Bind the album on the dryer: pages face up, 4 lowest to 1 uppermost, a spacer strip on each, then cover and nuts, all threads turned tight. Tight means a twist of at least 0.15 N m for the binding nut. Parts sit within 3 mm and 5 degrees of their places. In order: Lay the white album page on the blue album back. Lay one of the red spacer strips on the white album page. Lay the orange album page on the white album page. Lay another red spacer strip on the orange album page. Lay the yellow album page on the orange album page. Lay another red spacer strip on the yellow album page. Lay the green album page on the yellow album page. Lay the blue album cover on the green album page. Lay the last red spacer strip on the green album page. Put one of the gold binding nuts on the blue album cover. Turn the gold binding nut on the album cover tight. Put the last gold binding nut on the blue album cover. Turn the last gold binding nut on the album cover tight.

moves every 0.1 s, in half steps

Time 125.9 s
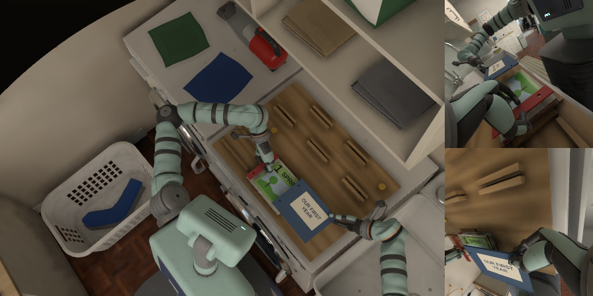C566 R535884348406496534497600503000t515533604i520543606m505544605e562845258 L482891395482597481441505580009t515477591i515447592m506463553e407853425

L499508496
Lt499495497
L502502496
hold
hold
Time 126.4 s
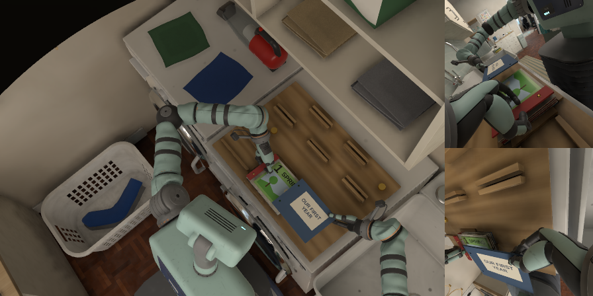C566 R535884348406496534497600503000t515533604i520543606m505544605e562845258 L482892395482597481441505580009t515476590i515446592m506463553e407854425

hold
L500504497
L500508497t500497498i501504499
L502508496t500499499i500502499
L502506496t500501500i500499500
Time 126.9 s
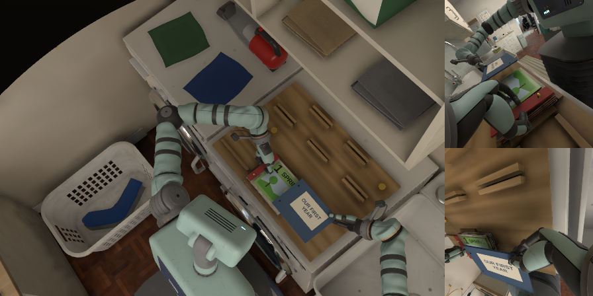C566 R535884348406496534497600503000t515533604i520543606m505544605e562845258 L482894395482597481441505580009t515476590i515446592m506463553e408855425

L500504497t500502500
Lt500503500i500498500
Lt499505500i499494499m500501503
R499500498 Li499494499m500501506
R495500504499500498500 L499492496m500501507
